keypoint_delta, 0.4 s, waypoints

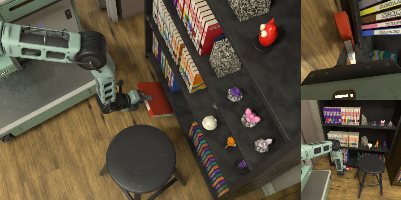R -6 1519 649, 75 59 30, 55 -81 22, 21. Camera 1610, 0 92 39, 100 0 0

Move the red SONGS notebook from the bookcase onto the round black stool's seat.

R478464493517480497493514488
